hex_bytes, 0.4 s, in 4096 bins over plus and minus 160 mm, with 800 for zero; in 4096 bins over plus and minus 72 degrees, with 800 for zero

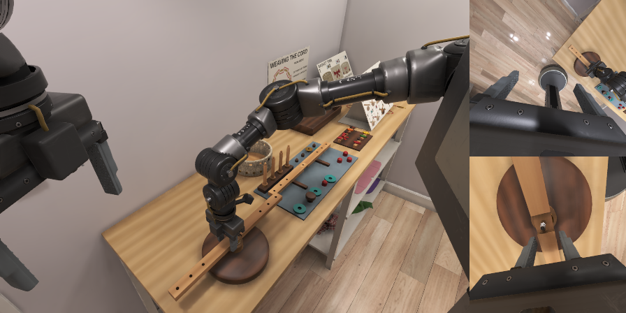R -58 660 485, 0 100 0, 73 0 -68, 45. L -179 201 177, 0 100 0, 28 0 96, 110. Camera 1552, -3 58 82, 100 5 0

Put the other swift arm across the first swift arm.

8BE8395247F780679D986800800800800800800000
